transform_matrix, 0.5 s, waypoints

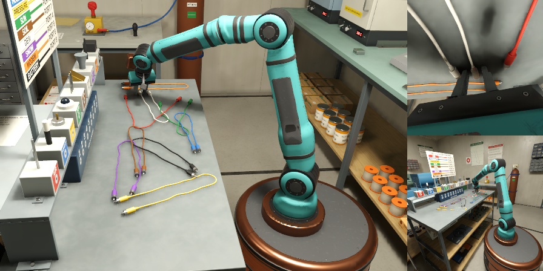R 703 -442 818, 14 -43 -89, 95 31 0, 31. Base. Camera 594 1147 1521, -10 -86 -51, -99 10 4
matrix: -0.278 0.950 0.144 0.703 0.845 0.313 -0.434 -0.442 -0.458 0.001 -0.889 0.818; gripper: 0.031
base: 0.000 0.000 0.000

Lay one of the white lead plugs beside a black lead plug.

matrix: -0.288 0.944 0.158 0.702 0.839 0.329 -0.433 -0.440 -0.461 0.008 -0.887 0.826; gripper: 0.000
